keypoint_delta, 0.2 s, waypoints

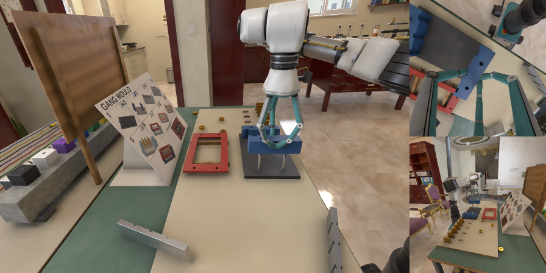R 175 295 481, 1 100 0, -8 0 -100, 19, tips 0 -30 199, 4 8 195, -4 8 195. Base. Camera 417, -3 47 88, 100 6 0

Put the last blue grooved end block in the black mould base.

R499504498504499517500501486t500549479i487468486m512469487 B500500500
